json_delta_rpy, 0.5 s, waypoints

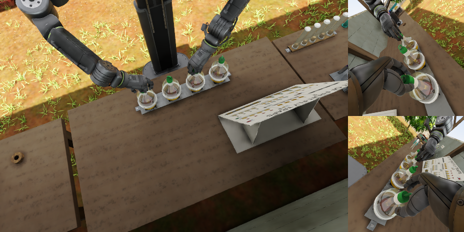R 503 -236 153, 0 0 -100, 7 100 0, 52, tips 12 6 104, 20 72 105, 5 72 105, -8 33 55, -18 32 50. L 505 14 153, 1 2 -100, -25 97 2, 19, tips 14 -23 104, 20 -54 104, 5 -55 105, -8 -34 50, -18 -33 45. Base. Camera 957 -201 841, -38 6 -92, 35 93 -8

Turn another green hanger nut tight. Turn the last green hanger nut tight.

{"right": {"position": {"x": 0.5, "y": 0.6, "z": 0.1}, "thumb": {"thumb_x": -0.4, "thumb_y": 0.4, "thumb_z": 0.0}, "index": {"index_x": 0.0, "index_y": 0.2, "index_z": 0.0}, "middle": {"middle_x": 0.0, "middle_y": 0.4, "middle_z": 0.0}, "ring": {"ring_x": 0.0, "ring_y": 0.0, "ring_z": 0.1}, "little": {"little_x": 0.3, "little_y": 0.1, "little_z": -0.6}}, "left": {"position": {"x": -1.3, "y": -0.9, "z": 0.4}, "rotation": {"roll": -1.1, "pitch": 0.3, "yaw": -52.9}, "grip": 0.05, "thumb": {"thumb_x": 0.0, "thumb_y": -24.1, "thumb_z": -9.0}, "index": {"index_x": -1.5, "index_y": 10.1, "index_z": -3.0}, "middle": {"middle_x": 0.0, "middle_y": 12.0, "middle_z": -5.3}, "ring": {"ring_x": 0.0, "ring_y": -1.0, "ring_z": -2.3}, "little": {"little_x": 0.0, "little_y": -1.0, "little_z": -1.7}}, "base": {"forward": 0.2, "left": 0.0, "turn_left": 0.0}}
